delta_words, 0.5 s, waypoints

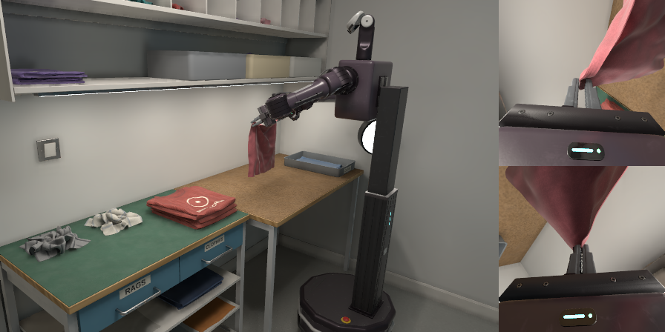R 182 330 2187, -68 53 50, -72 -59 -36, 2. L 36 331 1986, -69 53 49, 44 85 -31, 10. Base. Camera 1517, 1 28 96, 100 -3 0

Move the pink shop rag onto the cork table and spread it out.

R right 1 up 1 near 1 tipaway 0 close 1 L right 1 up 1 near 1 tipaway 0 close 4 B500500500
